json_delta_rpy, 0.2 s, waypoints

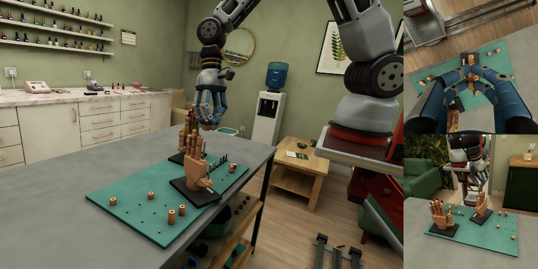R 575 304 264, -20 17 -96, 34 94 10, 0, tips 18 -6 146, 18 7 146, -18 12 146, -18 -15 147. Camera 269 859 412, 49 -82 -30, -84 -53 9

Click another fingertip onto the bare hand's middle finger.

{"arm": {"position": {"x": 2.7, "y": 7.7, "z": -3.0}, "rotation": {"roll": -1.8, "pitch": 0.2, "yaw": 0.0}, "thumb": {"thumb_x": 0.0, "thumb_y": 2.2, "thumb_z": -1.0}, "index": {"index_x": 0.0, "index_y": -3.4, "index_z": -1.8}, "middle": {"middle_x": 0.0, "middle_y": -4.3, "middle_z": -1.6}, "ring": {"ring_x": 0.0, "ring_y": 5.9, "ring_z": -2.3}}}
